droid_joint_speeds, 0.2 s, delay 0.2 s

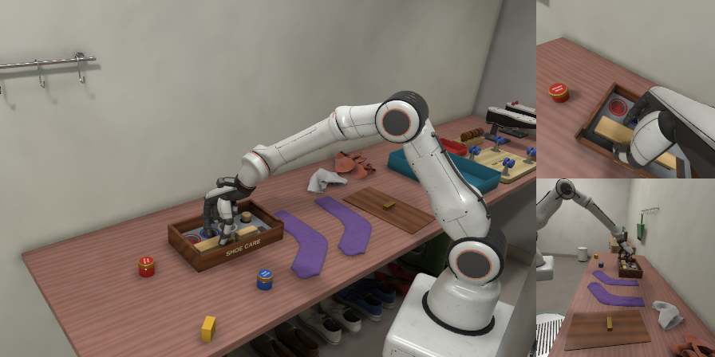R joints -2 33 93 -9 26 22, 756 54 65, -6 25 -97, 93 -34 -15, 29, tips 21 32 176, 21 101 178, 9 64 89, -13 61 79, -32 59 72. Torso joints 486. Camera 63 1028 871, 43 -79 -45, -86 -51 7

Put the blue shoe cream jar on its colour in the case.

[-0.16, -0.43, 0.51, -0.87, -0.06, 1.34, 0.73, 0.000, 0.000, 0.000, 0.000, 0.005, 0.001, -0.002, -0.003, 0.027, -0.002, -0.009, 0.032, 0.005, -0.004, 0.023, 0.000]
